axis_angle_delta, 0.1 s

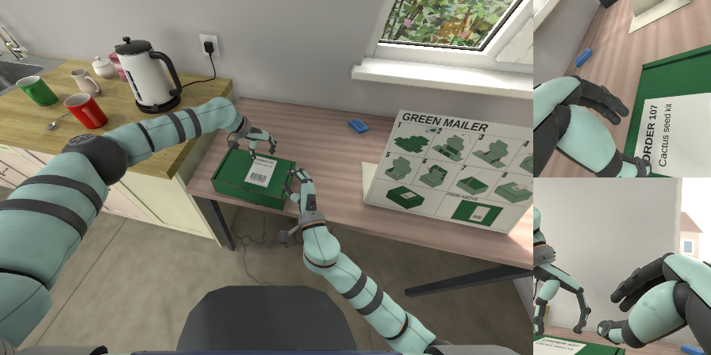R 433 -61 964, 79 49 -36, 57 -36 74, 22, tips 13 22 105, 17 56 105, 3 56 105. L 573 11 918, -8 -9 -99, -39 92 -5, 49, tips 9 -8 104, 17 -70 105, 4 -69 105. Base. Head 0 48. Camera 114 -1 1403, 60 0 -80, 0 -100 0

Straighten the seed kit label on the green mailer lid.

right position: -0.1 -0.3 0.2; rotation: -0.06 -0.80 -0.60 0.3; gripper: 2.1; thumb: 0.0 0.0 0.0; index: 0.0 0.0 0.0; middle: 0.0 0.1 0.0
left position: -1.1 0.4 1.1; rotation: -0.86 -0.46 -0.23 0.3; gripper: 5.1; thumb: 0.3 0.1 0.0; index: 0.0 -0.1 0.0; middle: 0.0 -0.1 0.0
base: 0.0 0.0 0.0
